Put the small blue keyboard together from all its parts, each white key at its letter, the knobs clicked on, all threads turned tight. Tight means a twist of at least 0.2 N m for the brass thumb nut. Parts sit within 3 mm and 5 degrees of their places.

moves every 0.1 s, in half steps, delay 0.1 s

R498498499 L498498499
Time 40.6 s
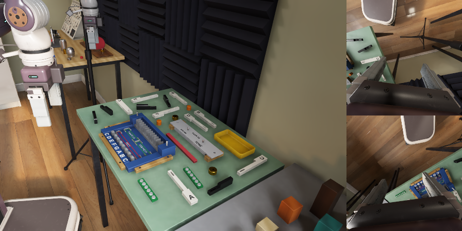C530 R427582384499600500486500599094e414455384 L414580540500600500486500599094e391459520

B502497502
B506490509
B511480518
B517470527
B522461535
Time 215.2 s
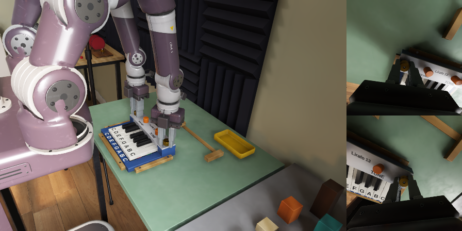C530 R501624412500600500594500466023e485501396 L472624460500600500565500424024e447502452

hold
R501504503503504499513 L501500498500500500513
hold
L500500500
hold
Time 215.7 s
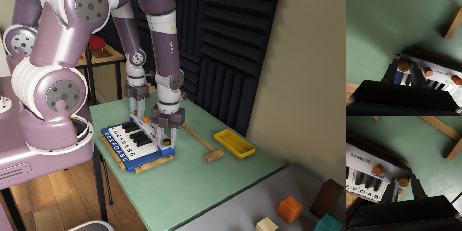C530 R501624412500600500594500465036e485501396 L472624460500600500564500424036e447502452

R499504502501488498500 L500500500500488500500
R499504502501462498500 L500500500500462500500
R499504502500434500500 L498500499500432500500
R499504497500410500500 L498500499500406500500
R499504497501394498500 L498500499500392500500
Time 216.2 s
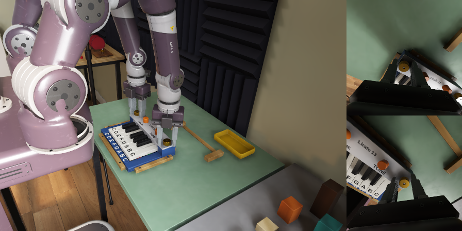C530 R501624413499600500600501500036e485501396 L472624460500600500587500451037e447502452

R498504499501388498500e503504503 L498500499500388500500e495504498
R498504499500388500500 L498500499500388500500
R501504498500388500500 L497500497499388502500
R502504496501386498500 L500500496500388500500
R500504500500386500500 L501500498500388500500
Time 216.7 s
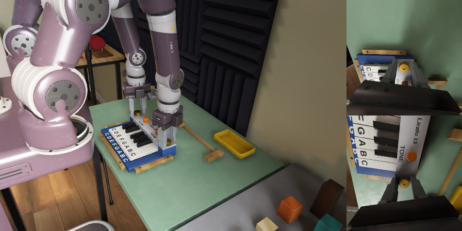C530 R501624413500600500552500585037e485501396 L472624460500600500587500550037e446502452

R500504500500388500500 L498500499500388500500
R500504500500386500500 L499500497500386500500
R498504499500386500500 L498500499500386500500
R498504499500386500500 L500500500500388500500
R498504499500388500500 L500500500500388500500
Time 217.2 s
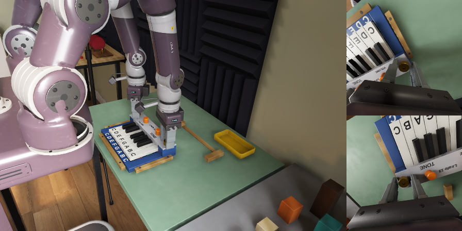C530 R501624413500600500453500588036e485501396 L472624460500600500501500600037e446502451

R497504497500388500500 L498500499500388500500
R498504499500388500500 L498500499500388500500
R498504499498388499500 L498500499500388500500
R499504502500386500500 L500500500500388500500
R498504499500386500500 L500500500500388500500
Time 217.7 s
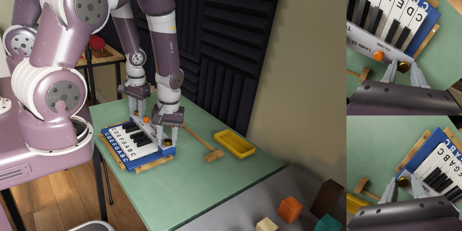C530 R501624413500600500400500504036e485501396 L472624460500600500414500551037e446502451

R499504497499386497500 L498500499502386501500
R498504499498388499500 L498500499502388501500
R499504497500388500500 L500500500500388500500
R502504496500388500500 L498500499500388500500
R501504498499388497500 L498500499500388500500
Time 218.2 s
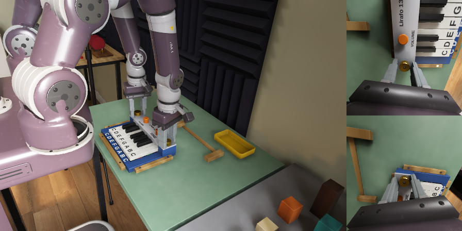C530 R501624413500600500447500416036e485501396 L472624460500600500413500451037e446502451

R500504500501388498500 L498500499500388500500
R498504499500394500500 L498500499500396500500
R501504498501412498500 L498500499502414501500
R501504498501440498476 L498500499502440501476
R502504501501472498500 L498500499500470500500
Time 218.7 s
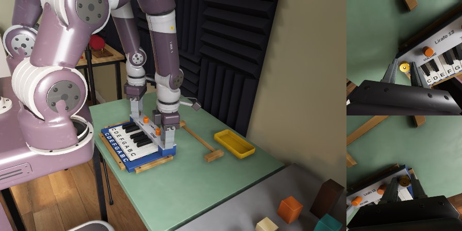C530 R501624413500600500534500406036e485501396 L472624460500600500484500401037e446502451

hold
hold
R502504501501512498500 L503500499500514500500
R502504501501540498500 L503500499500540500500
R502504501501570498500 L501500498500570500500
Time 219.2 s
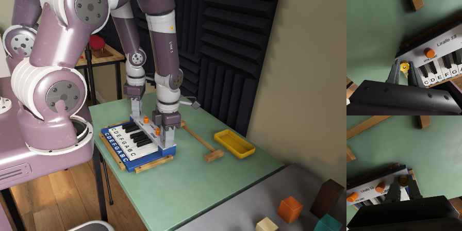C530 R501624413500600500535500406023e485501396 L472624460500600500485500401024e446502451

R502504501501596498500 L501500498500596500500
R502504501501610498500 L501500498498610499500
R502504501501616498500 L501500498498614499500
R503504499501616498500 L501500498500614500500
R501504498501618498500 L501500498500614500500
